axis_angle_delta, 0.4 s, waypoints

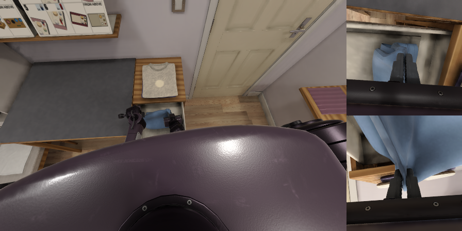R 457 -57 189, 82 7 -57, -1 99 10, 8. L 477 156 188, 29 7 -95, 95 -13 28, 3. Base. Camera 111 -12 984, 38 -8 -92, -20 -98 0

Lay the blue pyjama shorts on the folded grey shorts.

right position: -9.6 1.2 -7.8; rotation: 0.12 0.99 0.01 25.8; gripper: 0.5
left position: -7.8 1.1 -7.8; rotation: 0.01 1.00 -0.01 10.9; gripper: 0.5
base: 0.0 0.0 0.0
